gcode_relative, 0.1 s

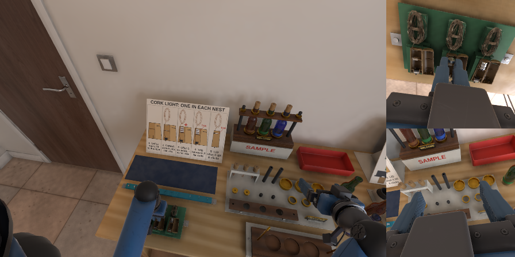R 452 -328 303, 82 0 -57, 0 -100 0, 94. L 345 208 55, 0 0 -100, 0 -100 0, 11. Base. Camera 108 14 866, 67 12 -73, 18 -98 0

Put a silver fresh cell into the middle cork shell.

T2 G91 G1 X-0.4 Y-0.7 Z-3.3 A0.0 B0.0 C0.0 S9.8
